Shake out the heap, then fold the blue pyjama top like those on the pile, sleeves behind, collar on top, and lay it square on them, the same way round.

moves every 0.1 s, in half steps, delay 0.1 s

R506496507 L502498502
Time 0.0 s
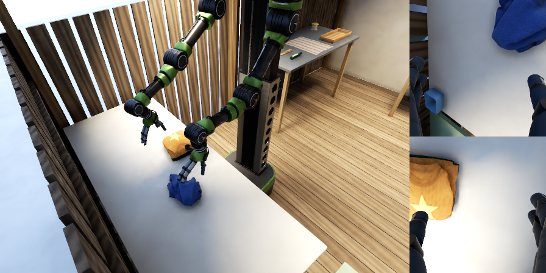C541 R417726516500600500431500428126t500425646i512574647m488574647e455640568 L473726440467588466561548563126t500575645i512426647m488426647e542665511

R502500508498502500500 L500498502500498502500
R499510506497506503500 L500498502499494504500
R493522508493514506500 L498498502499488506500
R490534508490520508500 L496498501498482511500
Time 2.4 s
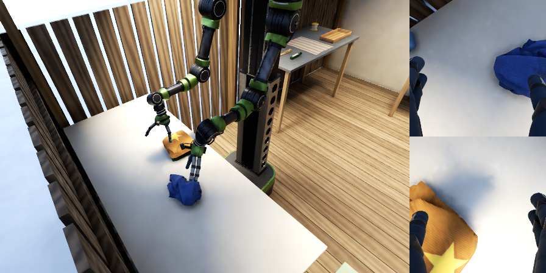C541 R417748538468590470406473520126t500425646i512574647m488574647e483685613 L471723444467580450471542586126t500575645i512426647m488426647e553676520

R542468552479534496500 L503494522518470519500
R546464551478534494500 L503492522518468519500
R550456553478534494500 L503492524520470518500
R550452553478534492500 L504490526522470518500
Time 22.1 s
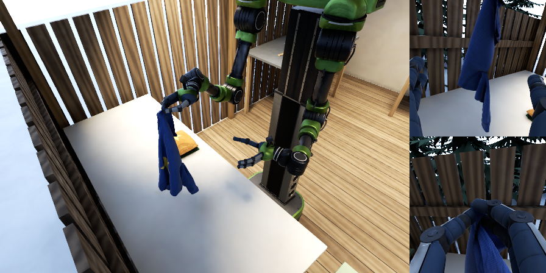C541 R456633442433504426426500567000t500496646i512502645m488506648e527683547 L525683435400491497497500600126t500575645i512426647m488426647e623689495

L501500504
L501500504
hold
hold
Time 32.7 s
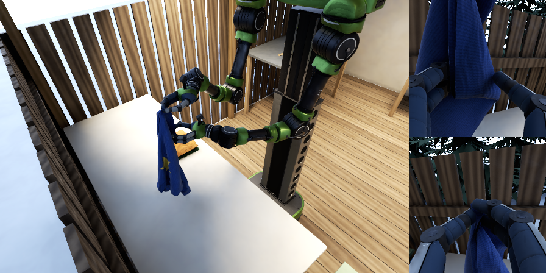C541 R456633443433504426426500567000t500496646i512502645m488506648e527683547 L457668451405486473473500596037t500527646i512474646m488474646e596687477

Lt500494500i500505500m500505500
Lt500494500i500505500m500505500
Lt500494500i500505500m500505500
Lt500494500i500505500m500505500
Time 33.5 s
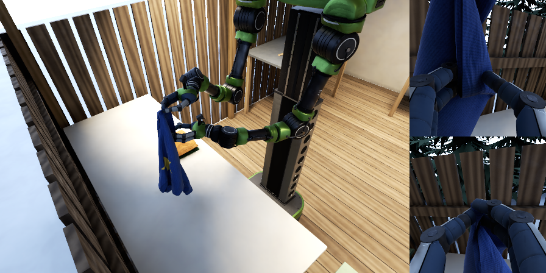C541 R456633443433504426426500567000t500496646i512502645m488506648e527683547 L457668451405486473473500596011t500513646i512485646m488485646e596687477

Lt500494500i500505500m500505500
Lt500494500i500505500m500505500
Lt500494500i500505500m500505500
Lt500494500i500505500m500505500
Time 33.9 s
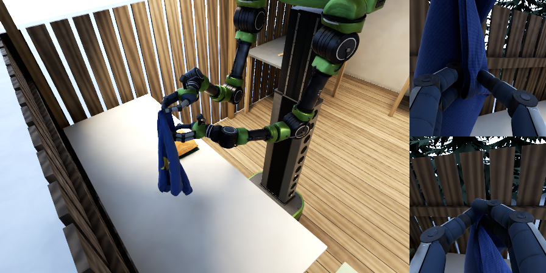C541 R456633443433504426426500567000t500496646i512502645m488506648e527683547 L457668451405486473473500596000t500506646i512491647m488491647e596687477

Li500505500m500505500
Lt500497499i500506499m500506499
Li500508499m500508499
Lt500495498i500504499m500504499
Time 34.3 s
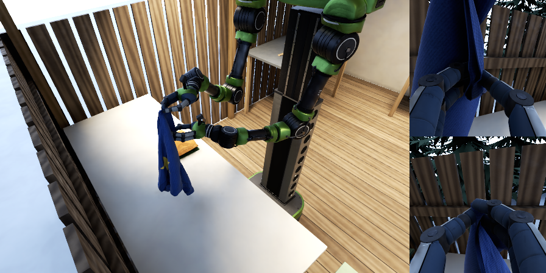C541 R456633443433504426426500567000t500496646i512502645m488506648e527683547 L457668451405486473473500596000t500506647i512492648m488492648e596687477

Lt500486493i500510495m500510495
Lt500477487i500516491m500517491
Lt500472482i500522488m500522488
Lt500473483i500521489m500521489
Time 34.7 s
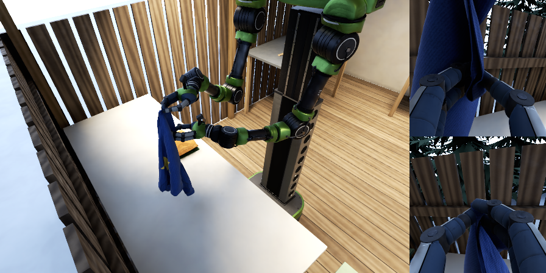C541 R456633443433504426426500567000t500496646i512502645m488506648e527683547 L457668451405486473473500596000t500505646i512494647m488494647e596687477

hold
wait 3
R503498503497500497500 L509498494495500497500
R505500503496500491500 L515498486491498496500
R505500505492500483500 L527498476484498491500
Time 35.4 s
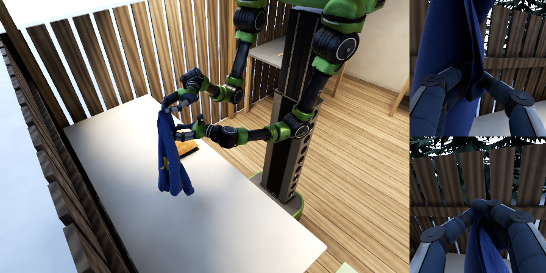C541 R456633443433504426426500567000t500496646i512502645m488506648e527683547 L457668451405486474473500596000t500504646i512494647m488494647e596687477

R506502507489500478500 L536496468479498488500
R506502509486500472500 L544494458474498483500
R506504509483500469500 L547494453470498482500
R506504511480500465500 L547492451467496480500
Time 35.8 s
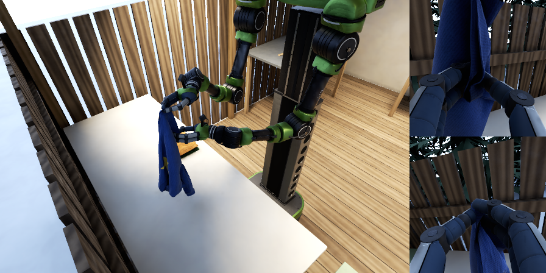C541 R456633444434507426426511567000t500496646i512502645m488506648e528684548 L461668447404489474473511596000t500504646i512494647m488494647e599688477

R506506511480500463500 L547492451467496480500
R506508511482502463500 L545490453467494480500
R504508511484502463500 L543488454467494480500
R505508513486504464500 L542480456467494480500
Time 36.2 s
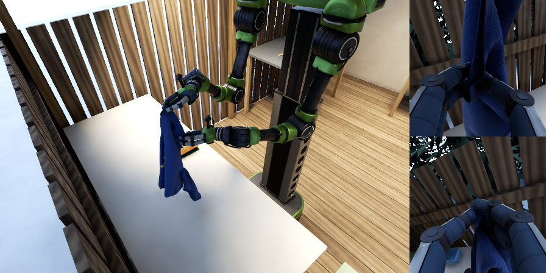C541 R457635445435512425431532565000t500496645i512502645m488506648e529684549 L468667439404494474473530591000t500504646i512494647m488494647e601688476

R505510513488504462500 L539472455470494482500
R503510514490504461500 L538460457470494482500
R503512514490504461500 L534454458468492482500
R503510514490506461500 L531446463468492482500
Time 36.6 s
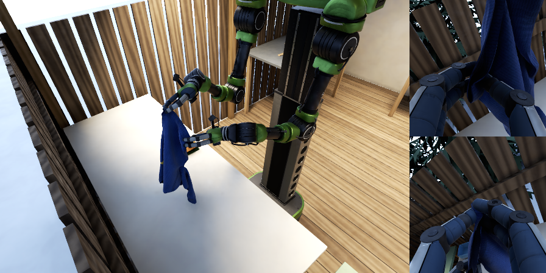C541 R457637447437520425440549563000t500496645i512502646m488506648e530685551 L474664432404499472475548584000t500504646i512494647m488494647e601688474

R503510516490506461500 L529444465468492482500
R505506515492508461500 L525442472468492482500
R505504513494508460500 L522444477467494480500
R507502513496510462500 L517442482467494480500
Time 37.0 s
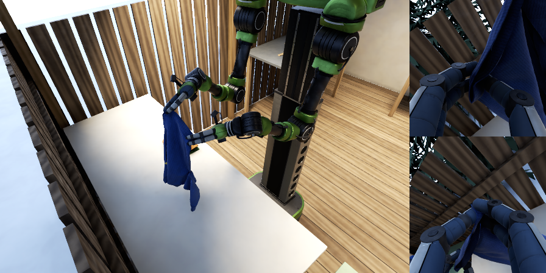C541 R458639449440529426454564562000t500496645i512502646m488506648e531685551 L479656426405503468477564573000t500504646i512494647m488494647e598687472

R507502513496510462500 L515440484467494480500
R507502513496510464500 L512440489468496482500
R506502511497510466500 L510444492470496482500
R506500509498508472500 L507452496476496485500
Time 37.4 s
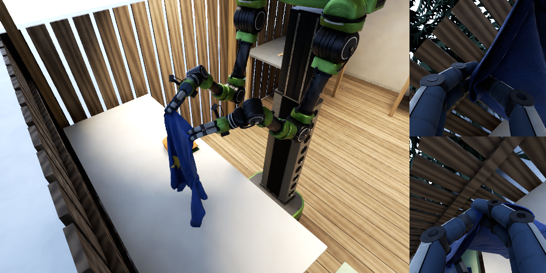C541 R458640450443540428471573562000t500497645i512502646m488506648e530685551 L481647423407506464482578560000t500503646i512495647m488494647e592685468

R504498507500508480500 L506462499481498488500
R503498505499504488500 L504476501
L502486502
hold
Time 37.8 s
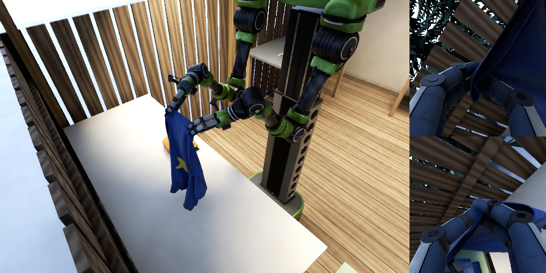C541 R459640451446546430483576563000t500497645i512502646m488506648e530685550 L481642422408509462487585551000t500503646i512495647m488494647e587683466

hold
hold
hold
hold
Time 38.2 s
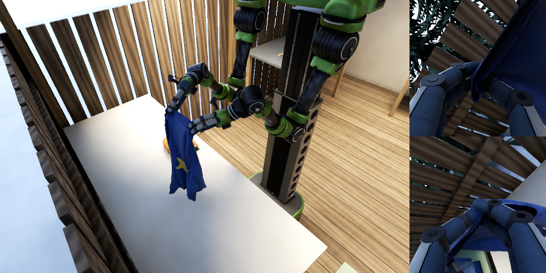C541 R459640452446547430484576563000t500497645i512502646m488506648e530685550 L481641422408509462488586550000t500503646i512495647m488494647e586683465

hold
R502500500
hold
hold
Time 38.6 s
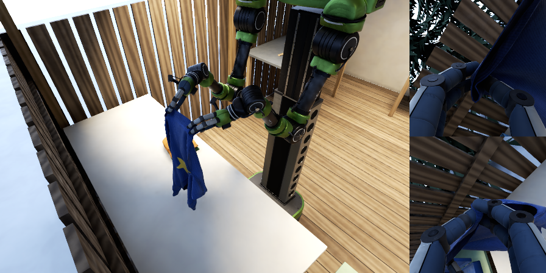C541 R459640451446547430484576563000t500497645i512502646m488506648e530685550 L481641422408509462488586550000t500503646i512495647m488494647e586683465

hold
hold
hold
hold
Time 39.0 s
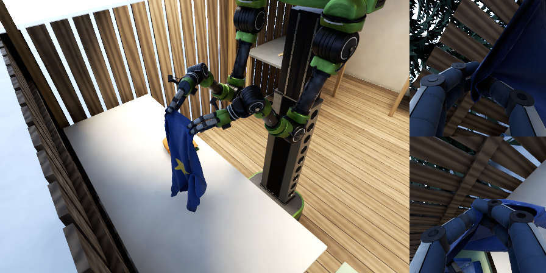C541 R459640451446547430484576563000t500497645i512502646m488506648e530685549 L481641422408509462488586550000t500503646i512495647m488494647e586683465

hold
hold
hold
hold
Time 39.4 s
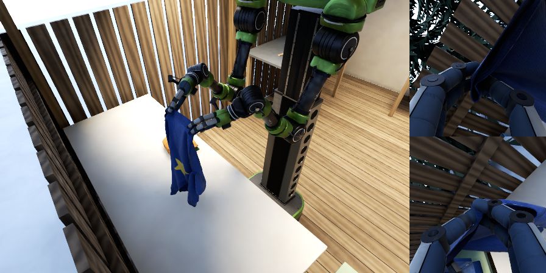C541 R459640451446547430484576563000t500497645i512502646m488506648e530685549 L481641422408509462488586550000t500503646i512495647m488494647e586683465

hold
hold
hold
hold
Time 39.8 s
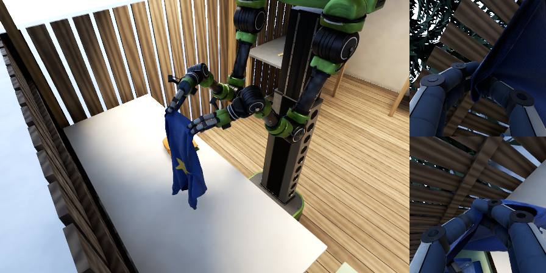C541 R459640451446547430484576563000t500497645i512502646m488506648e530685549 L481641422408509462488586550000t500503646i512495647m488494647e586683465

hold
hold
hold
hold
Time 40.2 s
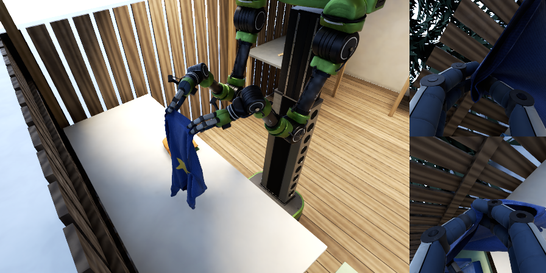C541 R459640451446547430484576563000t500497645i512502646m488506648e530685549 L481641422408509462488586550000t500503646i512495647m488494647e586683465

hold
hold
hold
hold
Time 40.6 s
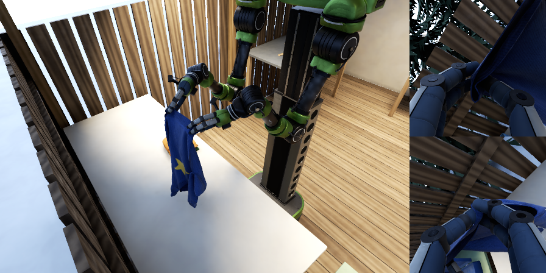C541 R459640451446547430484576563000t500497645i512502646m488506648e530685549 L481641422408509462488586550000t500503646i512495647m488494647e586683465

hold
hold
hold
hold
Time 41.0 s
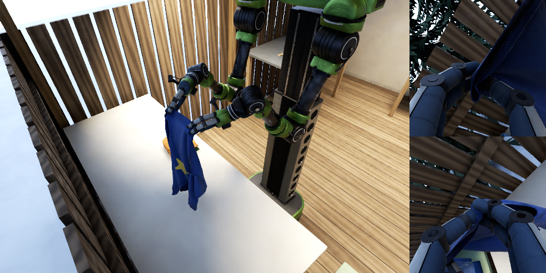C541 R459640451446547430484576563000t500497645i512502646m488506648e530685549 L481641422408509462488586550000t500503646i512495647m488494647e586683465

hold
hold
hold
hold
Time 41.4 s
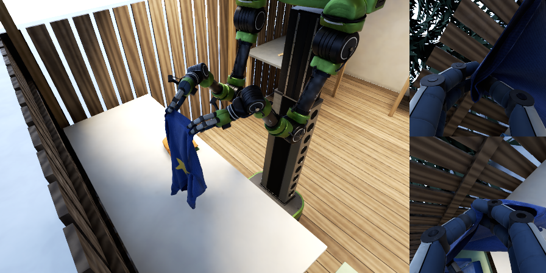C541 R459640451446547430484576563000t500497645i512502646m488506648e530685549 L481641422408509462488586550000t500503646i512495647m488494647e586683465

hold
hold
hold
hold
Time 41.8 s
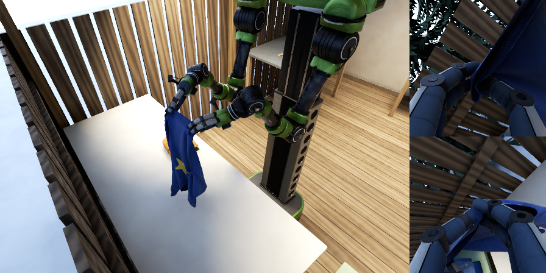C541 R459640451446547430484576563000t500497645i512502646m488506648e530685549 L481641422408509462488586550000t500503646i512495647m488494647e586683465

hold
hold
hold
hold
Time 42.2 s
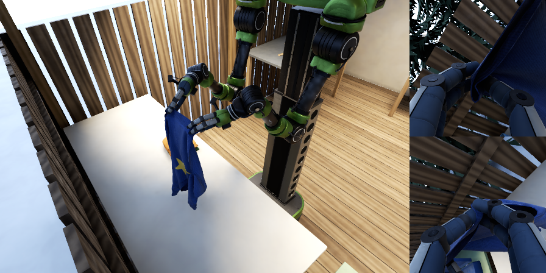C541 R459640451446547430484576563000t500497645i512502646m488506648e530685549 L481641422408509462488586550000t500503646i512495647m488494647e586683465

hold
hold
hold
hold
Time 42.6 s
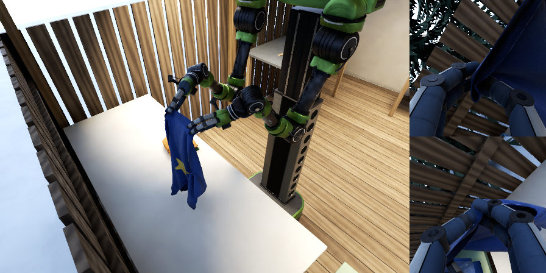C541 R459640451446547430484576563000t500497645i512502646m488506648e530685549 L481641422408509462488586550000t500503646i512495647m488494647e586683465

hold
hold
R471416478 L468416476
R446348458 L444348457
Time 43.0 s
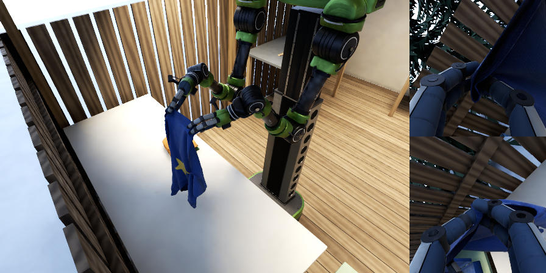C541 R459640451446547430484576563000t500497645i512502646m488506648e530685549 L481641422408509462488586550000t500503646i512495647m488494647e586683465

R475390481 L475390481
R533512528 L536512527
R572592558 L576592557
R537526531 L539526530
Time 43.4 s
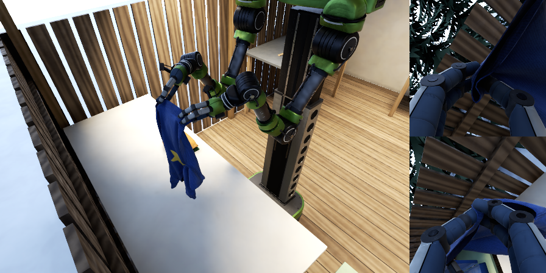C541 R454627447447547430485576563000t500497645i512502646m488506648e520679540 L476627418408510462488586550000t500503646i512495647m488494647e575675458

R471416478498500500500 L471416478
R446404460 L446404458
R485500489 L485500487
R549604538 L549604537
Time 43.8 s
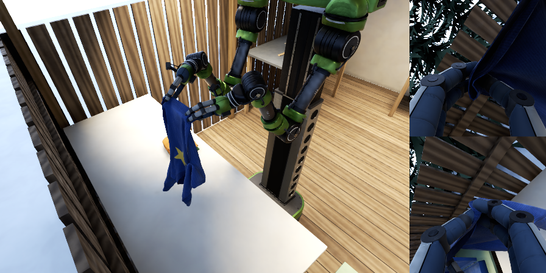C541 R457624450446546429484577562000t500497645i512503646m488506648e520678539 L479624421408508462487586549000t500503646i512495647m488494647e574675458

R549572538 L549572537
R500460502 L500460502
R451384463 L451384463
R466456475 L466456475
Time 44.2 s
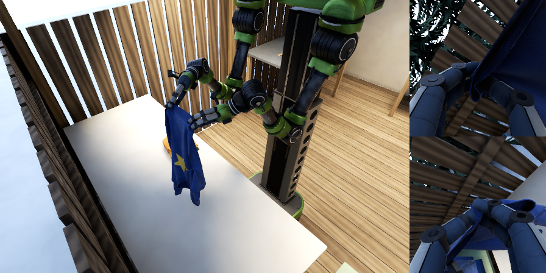C541 R460635452447547430485576563000t500497645i512503646m488506648e527683546 L482635422408509462488586550000t500503646i512495647m488494647e582681463

R519576514 L519576514
R554618544 L556618541
R554566544 L556566543
R535500527 L535500527
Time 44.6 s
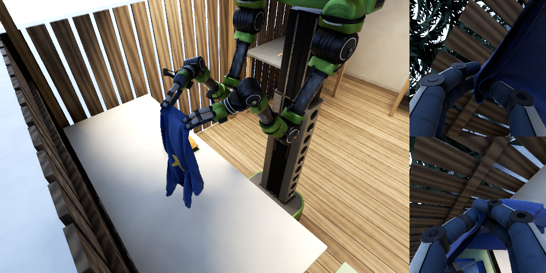C541 R457635450447548430486576563000t500497645i512503646m488506648e526683546 L480635421408510462489586550000t500503646i512495647m488494647e582680463

R510482508
hold
hold
hold
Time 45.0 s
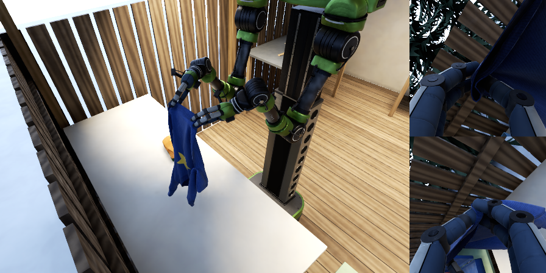C541 R462635454447547430485577562000t500497645i512503646m488506648e529684548 L485635425408509462488586549000t500503646i512495647m488494647e585682465

hold
hold
hold
R507496505 L505496505
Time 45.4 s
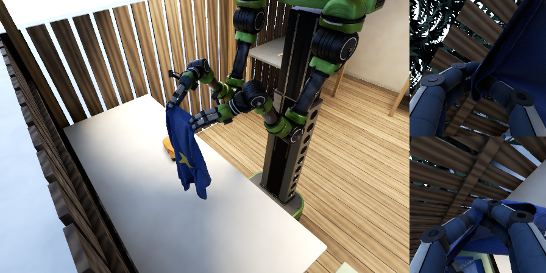C541 R460635452447547430485576563000t500497645i512503646m488506648e529684548 L483636423408509462488586550000t500503646i512495647m488494647e584682464

R505498503 L505498503
R505498503 L504498501
L505498503
hold
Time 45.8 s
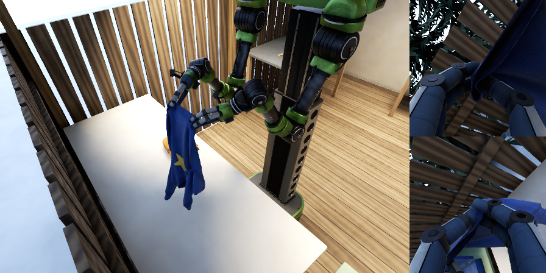C541 R461635453447547430485576563000t500497645i512503646m488506648e529684548 L484635424408509462488586550000t500503646i512495647m488494647e584682465

hold
hold
R503496503
hold
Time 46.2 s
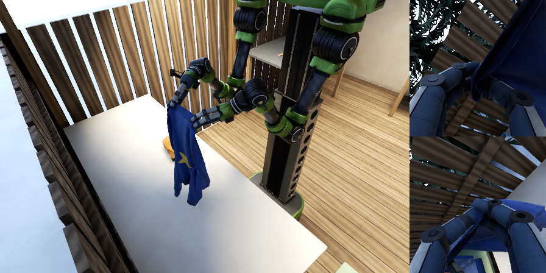C541 R462635453447547430485576563000t500497645i512503646m488506648e529684548 L484635424408509462488586550000t500503646i512495647m488494647e585682465

hold
hold
hold
hold
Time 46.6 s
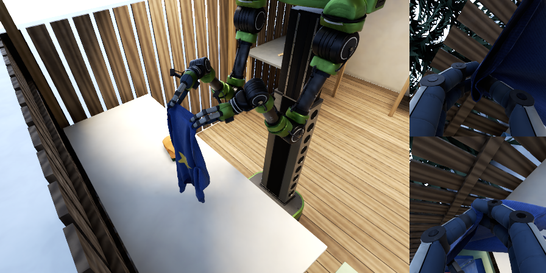C541 R461635453447547430485576563000t500497645i512503646m488506648e529684548 L484635424408509462488586550000t500503646i512495647m488494647e585682465

hold
hold
hold
hold
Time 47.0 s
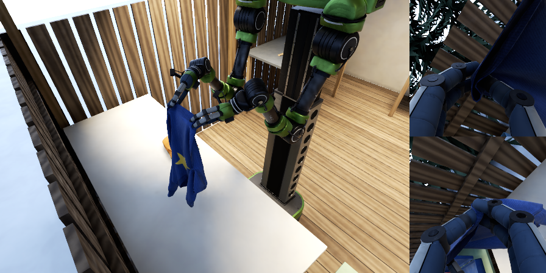C541 R462635453447547430485576563000t500497645i512503646m488506648e529684548 L484635424408509462488586550000t500503646i512495647m488494647e585682465

hold
hold
hold
hold
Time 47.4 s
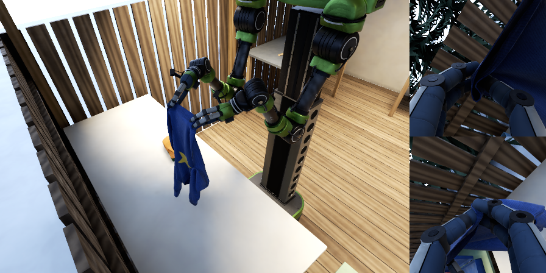C541 R462635453447547430485576563000t500497645i512503646m488506648e529684548 L484635424408509462488586550000t500503646i512495647m488494647e585682465

hold
hold
hold
hold
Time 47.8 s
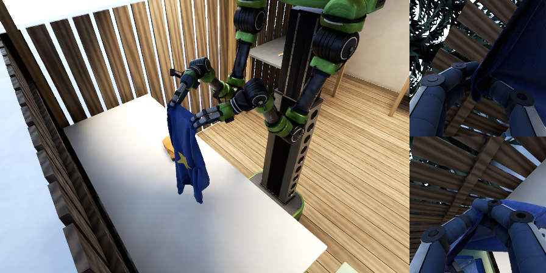C541 R462635453447547430485576563000t500497645i512503646m488506648e529684548 L484635424408509462488586550000t500503646i512495647m488494647e585682465

hold
hold
hold
hold
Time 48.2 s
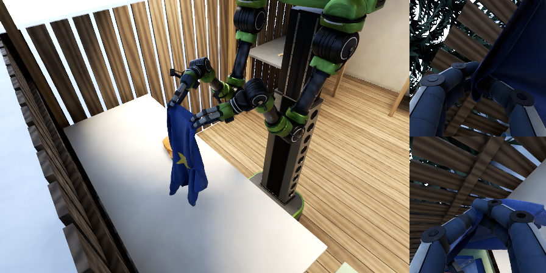C541 R462635453447547430485576563000t500497645i512503646m488506648e529684548 L484635424408509462488586550000t500503646i512495647m488494647e585682465

hold
hold
hold
hold
